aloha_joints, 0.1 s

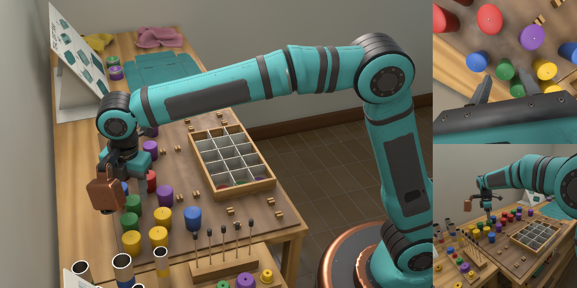R joints -8 16 87 0 76 -69, 813 107 84, 0 0 -100, -97 23 0, 56. Camera 538 885 827, 7 -80 -60, -100 -8 -1
[-0.142, 0.288, 1.521, -0.003, 1.326, -1.199, 0.51]

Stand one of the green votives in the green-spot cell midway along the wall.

[-0.143, 0.294, 1.552, -0.003, 1.288, -1.198, 0.51]
